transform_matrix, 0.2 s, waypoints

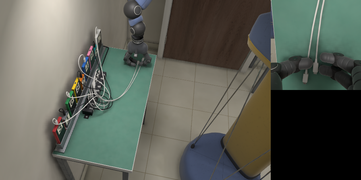R 420 -580 803, -4 3 -100, 80 -59 -5, 13, tips 0 -18 158, 15 18 160, -15 17 160. Base. Camera 896 324 1889, -28 -54 -79, -91 41 4
matrix: 0.595 0.803 -0.037 0.420 0.804 -0.594 0.028 -0.580 0.000 -0.047 -0.999 0.803; gripper: 0.013; thumb: 0.000 -0.018 0.158; index: 0.015 0.018 0.160; middle: -0.015 0.017 0.160
base: 0.000 0.000 0.000

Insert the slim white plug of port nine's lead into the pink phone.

matrix: 0.596 0.802 -0.037 0.420 0.803 -0.595 0.028 -0.581 0.000 -0.047 -0.999 0.800; gripper: 0.009; thumb: 0.000 -0.015 0.159; index: 0.015 0.014 0.161; middle: -0.015 0.013 0.161
